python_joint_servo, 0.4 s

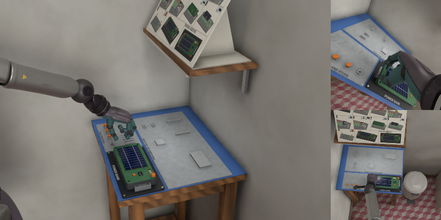R joints -61 18 -56 107 -3 26 28, 548 70 72, 4 -1 -100, 97 -25 5, 23, tips 15 28 124, 24 66 126, 7 66 126, -10 40 66, -22 39 60. Torso joints 486. Base. Camera -9 -928 771, 53 71 -47, 80 -60 0
arm.servo_j([-1.061, 0.310, -0.978, 1.876, -0.051, 0.450, 0.482])
arm.gripper.move(0.023)
arm.move_thumb(0.015, 0.028, 0.124)
arm.move_index(0.024, 0.066, 0.126)
arm.move_middle(0.007, 0.066, 0.126)
arm.move_ring(-0.010, 0.040, 0.066)
arm.move_little(-0.022, 0.039, 0.060)
torso.move(0.486)
base.move(0.000, 0.000, 0.000)

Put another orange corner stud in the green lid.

arm.servo_j([-1.246, 0.523, -1.010, 1.753, -0.008, 0.540, 0.745])
arm.move_thumb(0.015, 0.027, 0.124)
arm.move_middle(0.006, 0.067, 0.126)
arm.move_little(-0.021, 0.039, 0.059)
torso.move(0.485)
